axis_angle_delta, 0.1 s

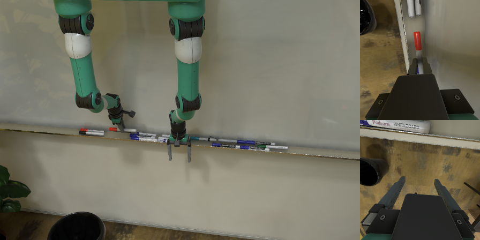R 150 -119 717, 0 0 -100, 0 -100 0, 80. L 271 194 780, 39 2 -92, 92 3 39, 14. Base. Camera -1255 -421 1910, 81 17 -56, 18 -98 -4

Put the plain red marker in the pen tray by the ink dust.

right position: 0.1 -0.1 0.0; rotation: -0.95 -0.30 0.07 0.1
left position: 0.1 -0.1 0.0; rotation: -0.98 -0.18 0.00 0.1; gripper: 0.0
base: 0.0 5.9 0.2
